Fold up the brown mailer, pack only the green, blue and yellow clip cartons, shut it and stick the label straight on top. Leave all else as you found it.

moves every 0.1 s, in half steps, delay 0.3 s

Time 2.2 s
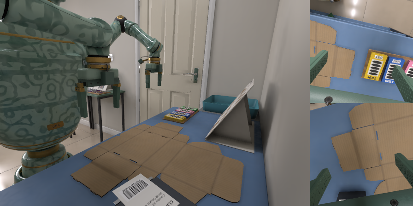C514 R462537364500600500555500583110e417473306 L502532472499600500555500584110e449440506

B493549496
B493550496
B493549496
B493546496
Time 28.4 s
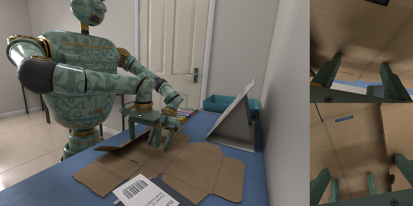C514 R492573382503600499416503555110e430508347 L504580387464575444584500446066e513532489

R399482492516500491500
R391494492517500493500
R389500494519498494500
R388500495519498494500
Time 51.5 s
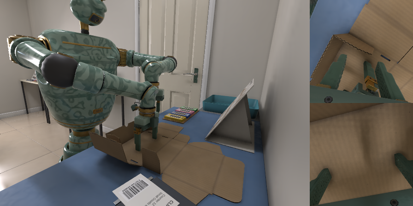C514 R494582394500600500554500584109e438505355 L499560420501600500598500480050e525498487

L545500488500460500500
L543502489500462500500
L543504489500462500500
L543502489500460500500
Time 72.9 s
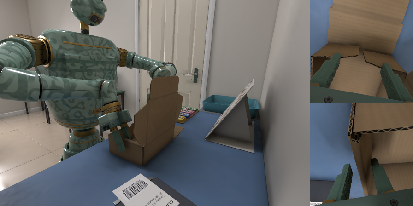C514 R478570365536589471544512589033e406510334 L507565417501600499583498445069e523507489

R497472505520484530500
R495472506520484530500
R499474509520484530511 L499516504
R502482512514478519500 L505492509503492501500
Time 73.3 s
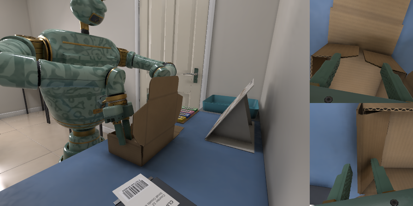C514 R477565366518598487532507595033e409503333 L507565417501600499583498445069e523507489

R504492513509470508500 L509470514501484502497
R505498517506466498500 L511468515500474500500
R506500519504464492500 L510484520500466500500
R508504519505464490500 L510500520501460502500
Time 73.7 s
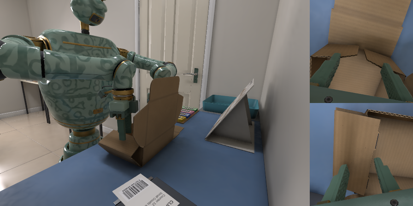C514 R477560368503600500517500599044e413499334 L508564418501600500585499448070e523506489

R508506519505464490500 L512502519501460502496
R508508519505462490500 L512502519500458500500
R508508519503462491500 L513502521500458500497
R508506519503464491500 L513502521501460502500
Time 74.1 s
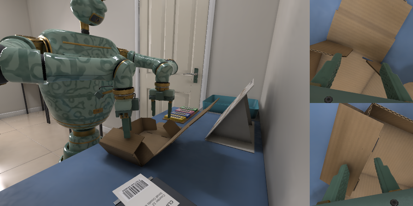C514 R479560372507600505491496600044e412501334 L510560422500600500596500471062e525502493

R508506520505464490500 L513502521501460502500
R508506519505462490500 L512502519502460499500
R508506519505462490500 L512500519502460499495
R508508519505462490500 L512502519500460500500
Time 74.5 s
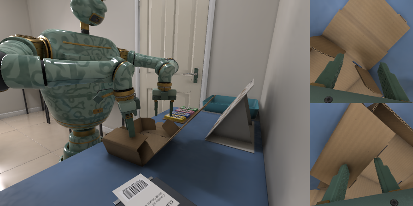C514 R481561376512599510464495593044e412505335 L513561426500600500600500501059e526500498

R508508519503464491500 L512502519500460500500
R508508519503464491500 L512502519501460502500
R508506519505462490500 L512502519501460502496
R507506517505462490500 L513506521500460500500
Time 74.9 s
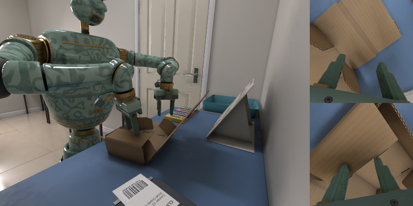C514 R482561379516597517440496580044e411509335 L516561431500600500595500530054e526498501

R507514517503464491500 L512512524498460501500
R510542518502476493500 L516530533497460503500
R510576518501490497500 L523546541495462506500
R505596509501498502500 L529556546494462506500
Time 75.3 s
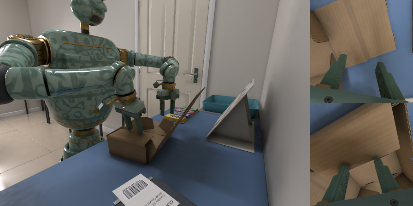C514 R484562383517596524420499561044e411512336 L518562435500600500583500556050e526497506

R506502498500500500500 L500498494500504500500
R506502498
hold
hold
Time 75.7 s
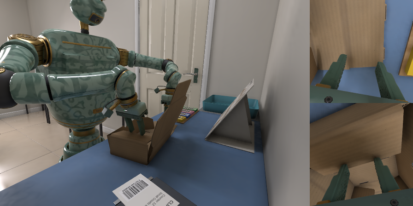C514 R485565385519595525416502554043e412516338 L523571443496600497565505576050e525501515

L501498502500500500500
L499498498
L497496497500500500540
L486472488500502500540
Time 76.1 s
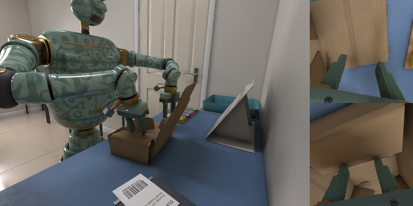C514 R486565385519595525416502554044e412515338 L521567439498600498572503569050e525500512

L471442475500504500539
L471446473500516500500
L480474481502530499500
L485494486502536499500
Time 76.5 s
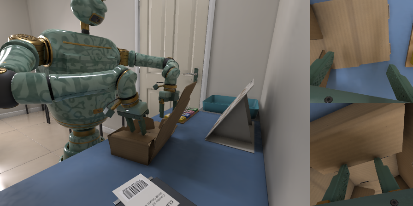C514 R486565385519595525416502554044e412515338 L519563437498600498573503569090e526498511

L487500485500538500500
L485502484500538500500
L485502486499540498500
L485500486499540498500
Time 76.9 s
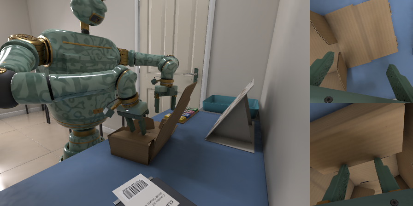C514 R486565385519595525416502554044e412515338 L515557433498600499585502552093e526495506

L485500486499538498500
L483500484500538500500
L483502484502538499500
L485502486501538497500
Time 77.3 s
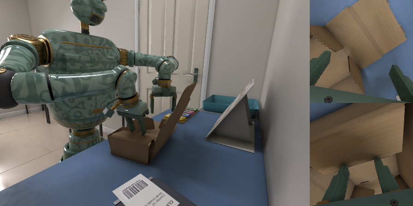C514 R486565385519595525416502554044e412515338 L512558430498600499597502526101e526497502

L485500486499538498500
L485500486500538500500
L485500484500538500500
L485500486499538498500
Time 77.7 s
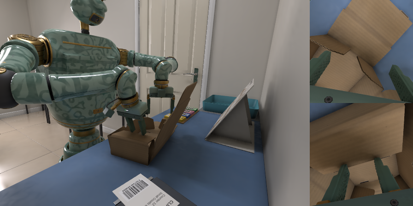C514 R486565385519595525416502554044e412515338 L508558427499600500600501498101e526498498

L485502486499538498500
L488514489500530500500
L491530492500520500485
L494530495500510500500
